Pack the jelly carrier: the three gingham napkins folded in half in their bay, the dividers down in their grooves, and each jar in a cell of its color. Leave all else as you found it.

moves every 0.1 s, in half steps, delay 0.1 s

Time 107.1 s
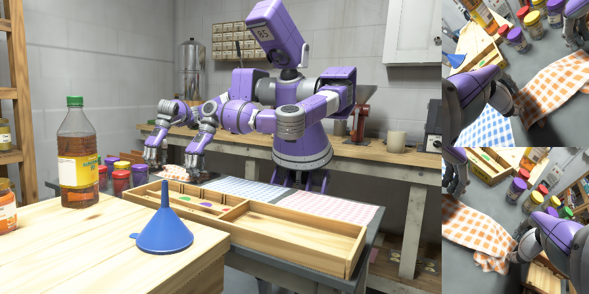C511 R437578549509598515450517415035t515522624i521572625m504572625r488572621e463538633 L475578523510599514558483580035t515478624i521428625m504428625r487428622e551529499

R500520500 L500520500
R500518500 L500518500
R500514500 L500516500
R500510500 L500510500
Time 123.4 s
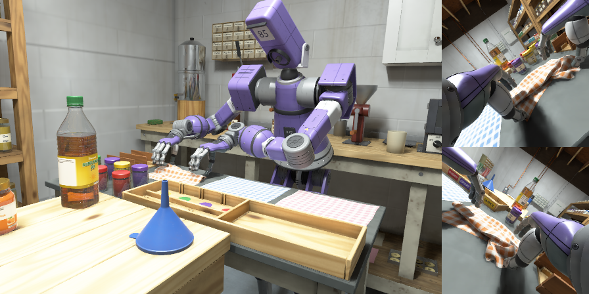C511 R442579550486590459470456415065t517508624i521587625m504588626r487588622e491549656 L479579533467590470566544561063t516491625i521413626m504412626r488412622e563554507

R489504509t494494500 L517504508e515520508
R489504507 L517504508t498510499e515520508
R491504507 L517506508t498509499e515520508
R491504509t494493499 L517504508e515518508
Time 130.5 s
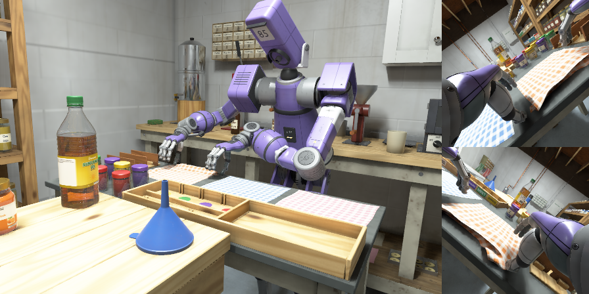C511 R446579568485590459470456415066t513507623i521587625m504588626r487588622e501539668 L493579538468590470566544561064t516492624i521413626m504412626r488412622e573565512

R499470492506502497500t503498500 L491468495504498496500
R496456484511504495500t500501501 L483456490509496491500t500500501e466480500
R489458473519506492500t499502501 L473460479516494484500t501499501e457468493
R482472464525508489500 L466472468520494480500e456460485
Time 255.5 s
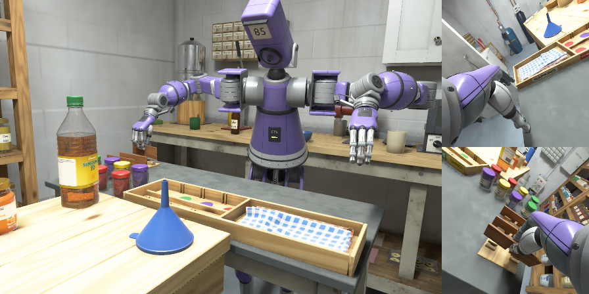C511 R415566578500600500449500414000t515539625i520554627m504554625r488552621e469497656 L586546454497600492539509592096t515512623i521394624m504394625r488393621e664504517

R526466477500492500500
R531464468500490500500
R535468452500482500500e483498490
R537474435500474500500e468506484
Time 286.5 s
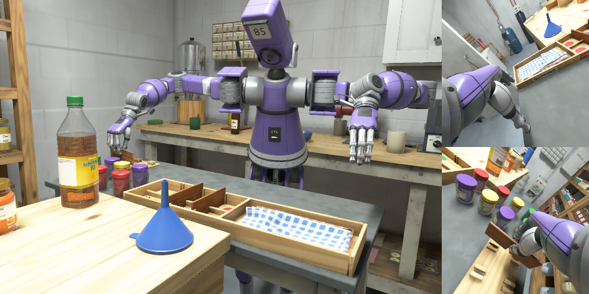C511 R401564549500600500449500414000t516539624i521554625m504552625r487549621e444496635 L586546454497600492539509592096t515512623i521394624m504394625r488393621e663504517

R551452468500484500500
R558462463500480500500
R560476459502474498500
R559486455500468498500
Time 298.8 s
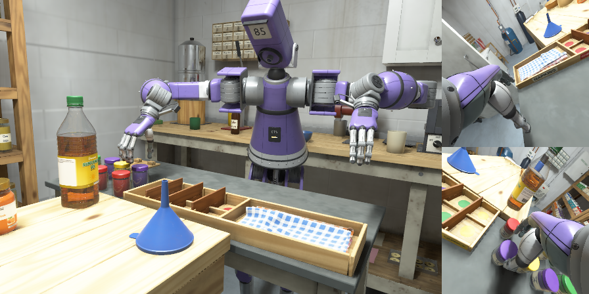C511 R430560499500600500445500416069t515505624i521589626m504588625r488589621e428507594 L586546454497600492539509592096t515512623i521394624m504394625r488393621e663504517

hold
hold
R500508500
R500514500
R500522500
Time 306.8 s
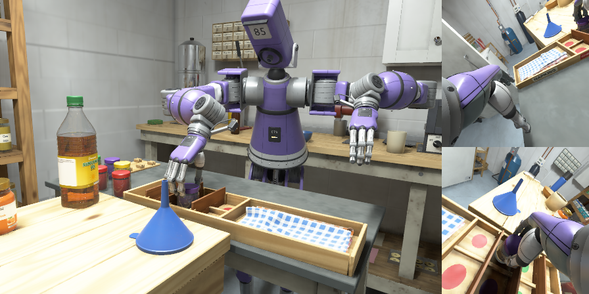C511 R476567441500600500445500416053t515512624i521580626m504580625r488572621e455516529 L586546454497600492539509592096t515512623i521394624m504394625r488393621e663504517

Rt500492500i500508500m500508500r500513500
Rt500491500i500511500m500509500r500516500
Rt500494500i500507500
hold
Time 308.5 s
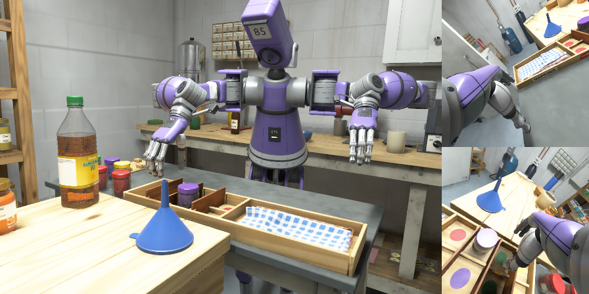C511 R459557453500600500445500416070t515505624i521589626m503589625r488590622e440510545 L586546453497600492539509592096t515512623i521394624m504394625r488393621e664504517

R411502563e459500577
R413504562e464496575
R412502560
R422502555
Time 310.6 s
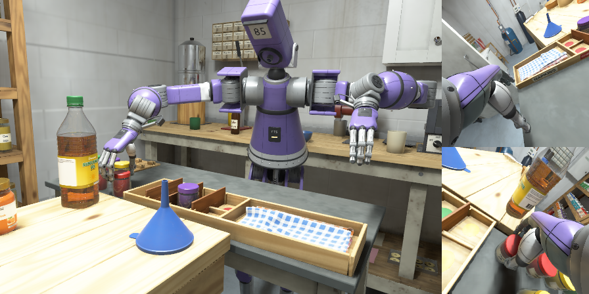C511 R422569478500600500445500416060t515510624i521585626m504584625r488584622e429513574 L586546454497600492539509592096t515512623i521394624m504394625r488393621e663504517

Ri500496500m500495500r500495500
Rt500504500i500496500m500495500r500495500
Rt500499500i500495500m500495500r500495500
Ri500495500m500495500r500495500
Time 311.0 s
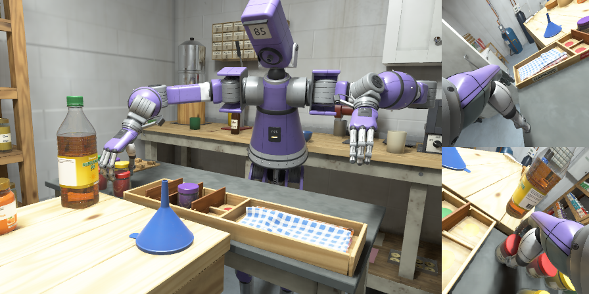C511 R422569478500600500445500416053t515512624i521580626m504579625r488578622e429513574 L586546454497600492539509592096t515512623i521394624m504394625r488393621e664504517

Ri500495500m500500499r500495500
Ri500495500m500501500r500495500
Rt500506500i500497500m500498500
Rt501519498i499491498m500494499
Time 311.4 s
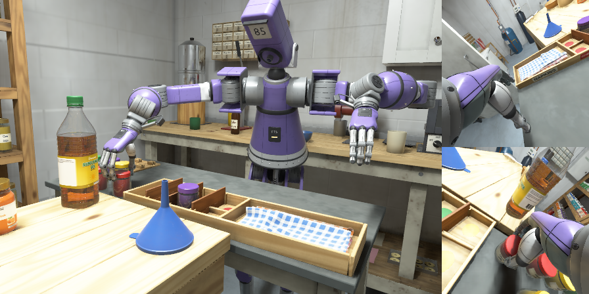C511 R421569478500600500445500416052t515511624i521577626m504579625r488572622e429513574 L586546454497600492539509592096t515512623i521394624m504394625r488393621e663504517

Rt502530495i499485497m500490498
Rt502532493i499482496m500490497
Rt502532492i499480495m500488497r500499500
R500500500t502532492r500498500
Rm501487497
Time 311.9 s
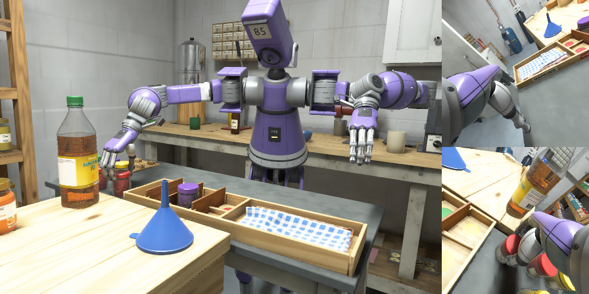C511 R422569478500600500445500416048t515514624i521577625m503578625r488571622e429513574 L586546454497600492539509592096t515512623i521394624m504394625r488393621e664504517

hold
R500498500
R500492500
R500482500
R500464500
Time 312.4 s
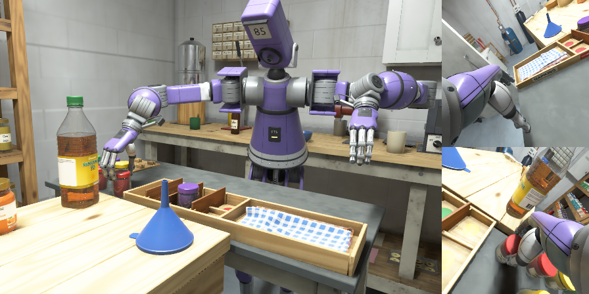C511 R422569478500600500445500416048t516514624i521577625m504577625r488570622e429513574 L586546453497600492539509592096t515512623i521394624m504394625r488393621e663504517

R502452498e498480500
R506436495
R511428493
R519430490
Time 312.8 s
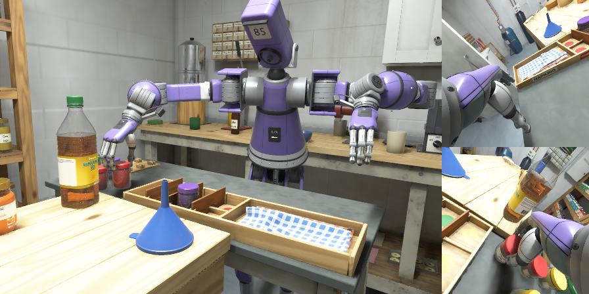C511 R422558478500600500445500416048t516514624i521577625m504577625r488570622e429509574 L586546454497600492539509592096t515512623i521394624m504394625r488393621e664504517

R527438487
R546450479
R565460470
R578478461t501532492i500480496e514490446
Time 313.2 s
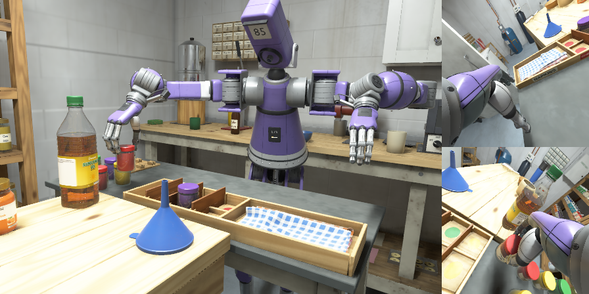C511 R430547474500600500445500416048t516514624i521577625m504577625r488570622e430507568 L586546454497600492539509592096t515512623i521394624m504394625r488393621e663504517

R577490455e517492442
R583498448e523496435
R584498446e528498430
R588498444e536498423
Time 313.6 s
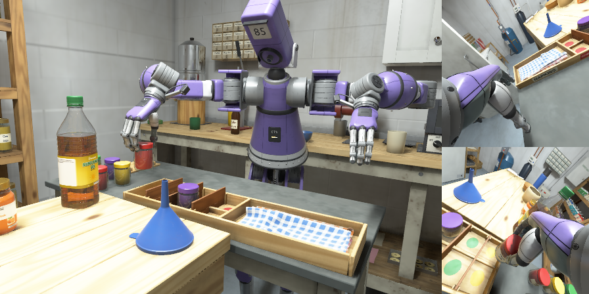C511 R446545465500600500445500416048t515514624i522577625m504578626r488570622e435505555 L586546454497600492539509592096t515512623i521394624m504394625r488393621e663504517

R592498441e541498423
R594500441e547498422
R590498443e552498426
R586500446e556498429
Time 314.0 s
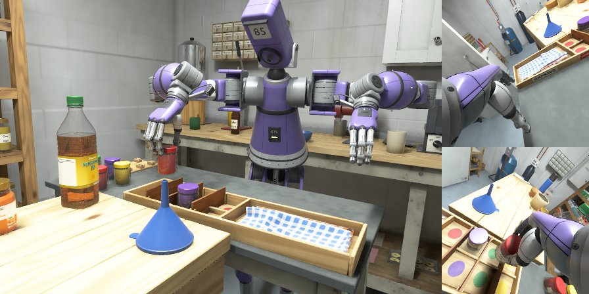C511 R465545453500600500445500416048t515514624i522577625m504578626r488570622e444505539 L586546453497600492539509592096t515512623i521394624m504394625r488393621e663504517

R582498446e561496431
R573498449e556496445
R571500452e560498445
R560506447e561500453
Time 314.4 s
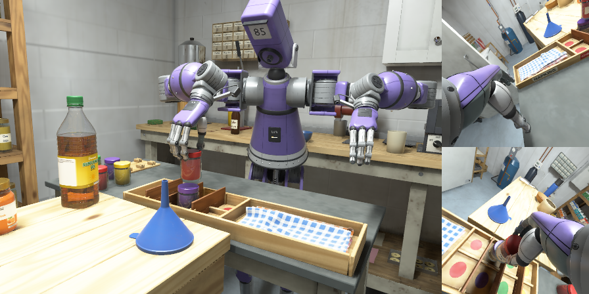C511 R481545443500600501445500416048t515514624i522577625m504578626r488570622e457504527 L586546453497600492539509592096t515512623i521394624m504394625r488393621e663504517

R552516444e565504452
R537520453
R526530467
R514536480
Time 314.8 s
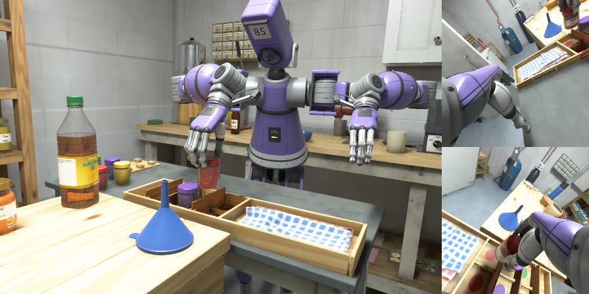C511 R491548433500600501445501416048t515514624i522577625m504578626r488570622e468506519 L586546453497600492539509592096t515512623i521394624m504394625r488393621e663504517

R509542491
R504548498
R502550500
R500548500
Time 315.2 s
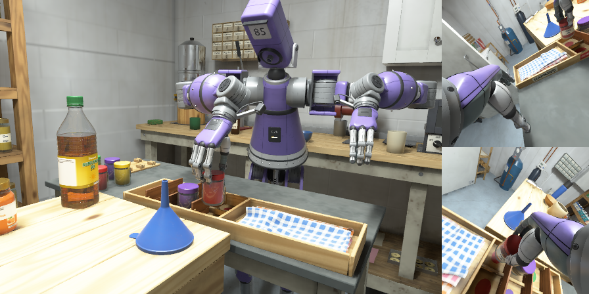C511 R493557431500600500445500416048t515514624i522577625m504578626r488570622e470511518 L586546454497600492539509592096t515512623i521394624m504394625r488393621e663504517

R500542500
R500532500
R500522500
R500512500
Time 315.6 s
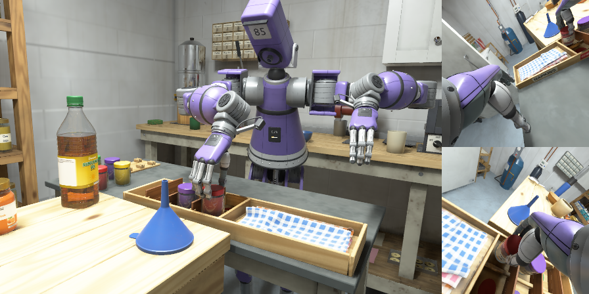C511 R493566431500600500445500416048t515514624i522577625m504578626r488570622e470515519 L586546453497600492539509592096t515512623i521394624m504394625r488393621e664504517

R500506500
Rt503532492
hold
hold
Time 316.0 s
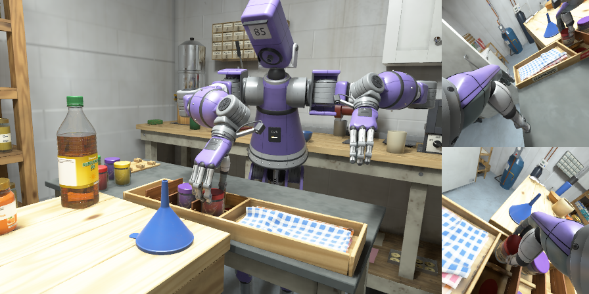C511 R493567431500600500445500416048t515514624i522577625m504578626r488570622e470516519 L586546454497600492539509592096t515512623i521394624m504394625r488393621e664504517

R500502502t501516498i499490499m500493499
Rt499500500i500499500m500499500
Rt500499500i500501500m500501500r500501500
Rt500498500i500501500m500502500r500502500
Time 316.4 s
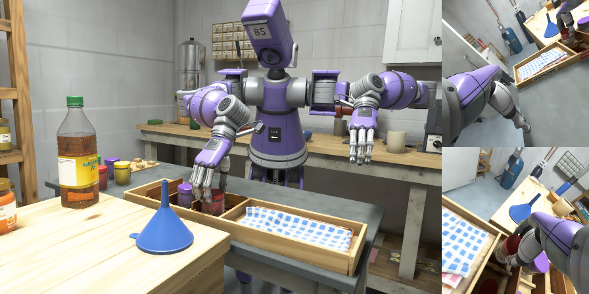C511 R493567431500600500445500416051t515512625i522578626m504579626r488570622e470516519 L586546454497600492539509592096t515512623i521394624m504394625r488393621e664504517

Rt500499500i500502500m500502500r500503500
Rt500498500i500502500m500502500r500504500
Rt500493500i500508500m500507500r500513500
Rt500492500i499510500m500509500r500516500
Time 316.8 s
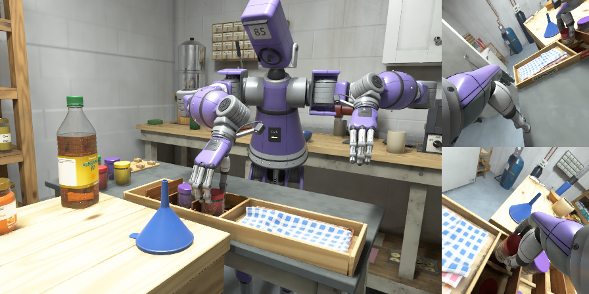C511 R493567431500600500445500416057t515510625i522582626m504582626r488576622e470516519 L586546454497600492539509592096t515512623i521394624m504394625r488393621e663504517

Ri499507500r500514500
Rt500498500
hold
hold
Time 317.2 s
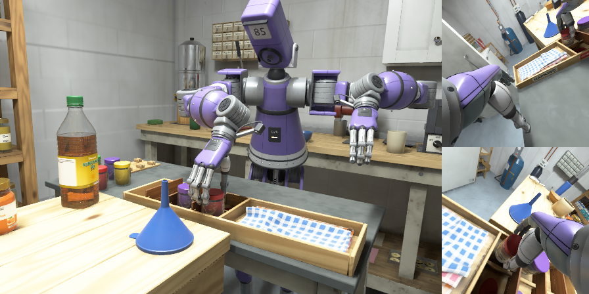C511 R493567431500600500445500416070t515504625i521589626m504589626r488589622e470516519 L586546454497600492539509592096t515512623i521394624m504394625r488393621e663504517

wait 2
R500490500e500488498
R500480500
R498468500
R494466505
R478460519
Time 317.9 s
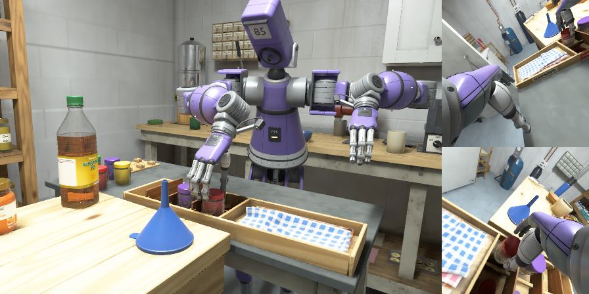C511 R492563431500600500445500416070t515504625i521589626m504589626r488589622e469512519 L586546454497600492539509592096t515512623i521394624m504394625r488393621e664504517

R458462537
R443476549
R442492553e437494545
R440500555e436498554
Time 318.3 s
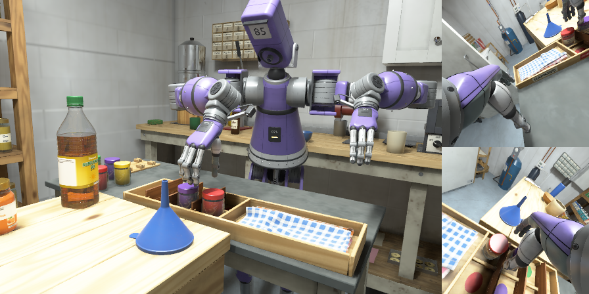C511 R484556438500600500445500416070t515504625i521589626m504589626r488589622e457511527 L586546454497600492539509592096t515512623i521394624m504394625r488393621e664504517

R434500558e438496555
R432502560e441496561
R427502565
R425500567
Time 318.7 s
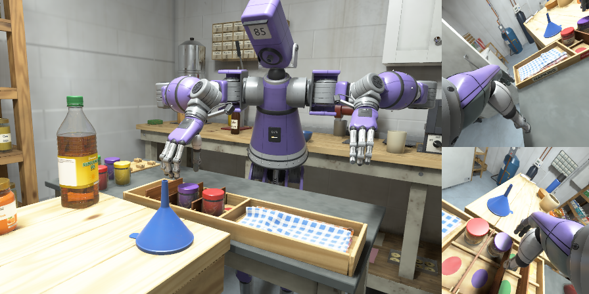C511 R470557450500600500445500416070t515505625i521589626m504589626r488589622e445510539 L586546454497600492539509592096t515512623i521394624m504394625r488393621e664504517

R420500572
R418500574
R418502574
R418502574
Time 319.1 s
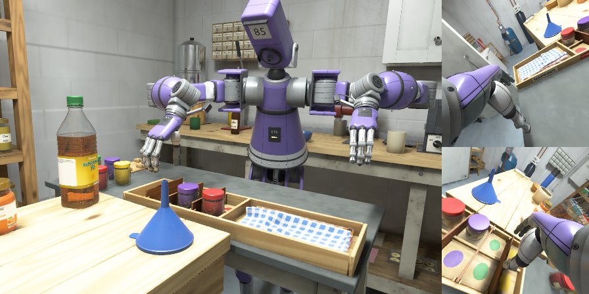C511 R454557465500600500445500416070t515504625i521589626m504589626r488589622e434510557 L586546454497600492539509592096t515512623i521394624m504394625r488393621e664504517

R418500574e470486590
R414500576
R412500578
R414502578
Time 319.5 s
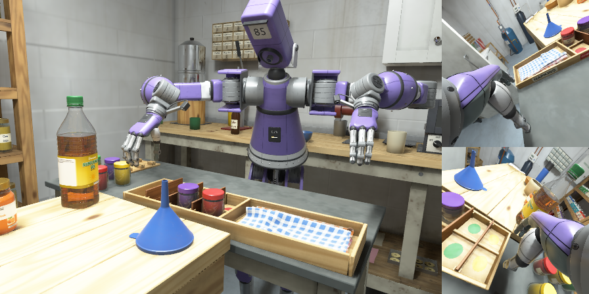C511 R436557480500600500445500416070t515504625i521589626m504589626r488589622e428508577 L586546454497600492539509592096t515512623i521394624m504394625r488393621e664504517

R416500574
R418500574
R418500574
R420502572
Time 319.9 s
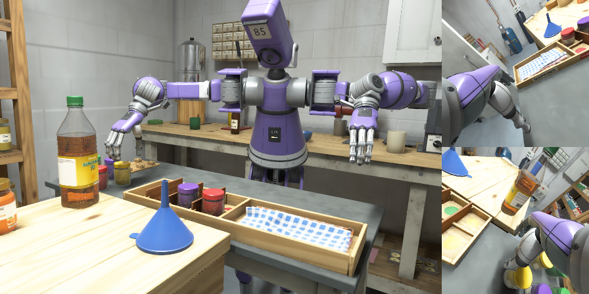C511 R419557496500600500446500416070t515504625i521589626m504589626r488589622e428507594 L586546454497600492539509592096t515512623i521394624m504394625r488393621e664504517

R420502572
R423502569
R427500565
R429500563
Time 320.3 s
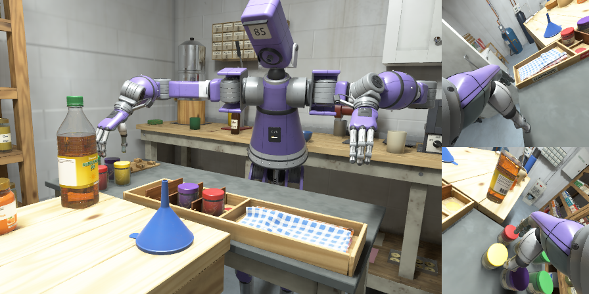C511 R403557510500600500446500416070t515504625i521589626m504589626r488589622e430505606 L586546454497600492539509592096t515512623i521394624m504394625r488393621e664504517

R432502560
R438502555
R442504553
R445514551
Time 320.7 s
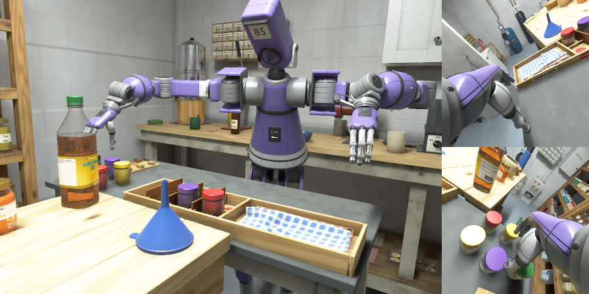C511 R389557522500600500446500416070t515504625i521589626m504589626r488589622e431503611 L586546454497600492539509592096t515512623i521394624m504394625r488393621e664504517

R449524546
R461532533
R478536519
R491538509
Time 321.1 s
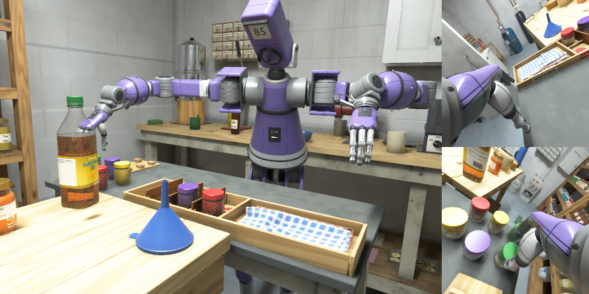C511 R380563530500600500445500416070t515505625i521589626m504589626r488589622e432503613 L586546454497600492539509592096t515512623i521394624m504394625r488393621e664504517

R498532502
R500524500
R500518500
hold
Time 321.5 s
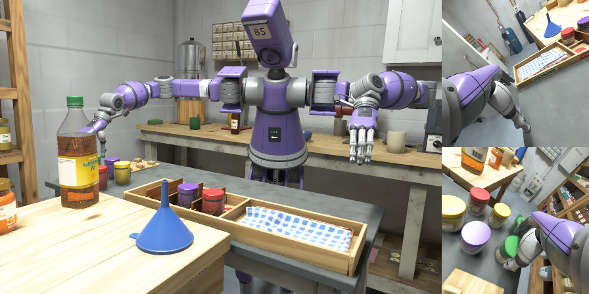C511 R379568531500600500445500416069t515504625i521589626m504589626r488589622e431504612 L586546454497600492539509592096t515512623i521394624m504394625r488393621e663504517

hold
hold
Rt500502500i500499500m500497500r500497500
Rt500504500i500497500m500495500r500495500
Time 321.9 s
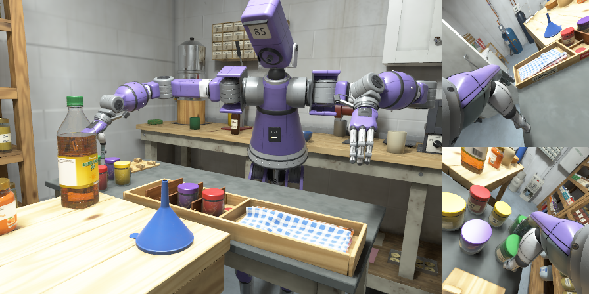C511 R379569531500600500445500416069t515505625i521589626m504588626r488589622e431504612 L586546454497600492539509592096t515512623i521394624m504394625r488393621e663504517

Rt500504500
Rt500504500i500497500m500495500r500495500
Rt500504500i500496500m500494500r500495500
Rt500504500r500495500
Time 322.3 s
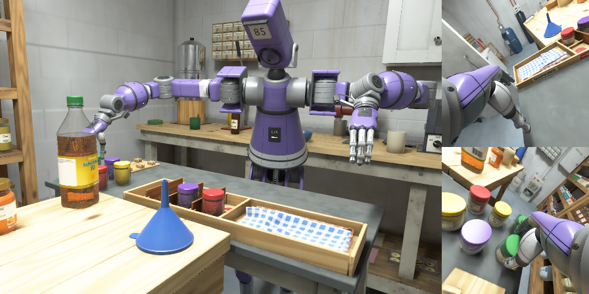C511 R379569531500600500445500416059t515509625i521585626m504582626r488583622e431504612 L586546454497600492539509592096t515512623i521394624m504394625r488393621e663504517

Rt500504500i500496500m500494500r500495500
Rt500504500i500496500m500494500r500495500
Rt500504500i500496500m500499500r500495500
Rt500499500i500495500m500500499r500495500
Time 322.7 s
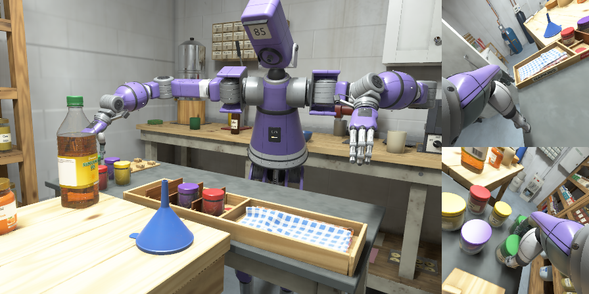C511 R379569531500600500445500416052t515512625i521580626m504578626r488577622e431504612 L586546454497600492539509592096t515512623i521394624m504394625r488393621e663504517

Ri500495500r500495500
Rt500501500i500499500m500498499r500498500
Rt501513499i500495499m500495499
Rt502526496i500489498m500492499
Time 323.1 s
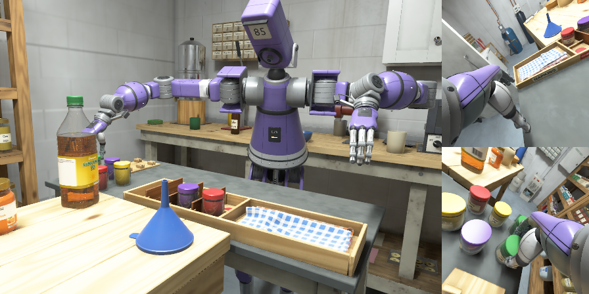C511 R379569531500600500445500416051t515512625i521578626m504579625r488573622e431504612 L586546454497600492539509592096t515512623i521394624m504394625r488393621e663504517

Rt502534492i500482496m500489497
Rt502532492
R500500498t502532492i499480496m501487497r500498500
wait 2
R500492500
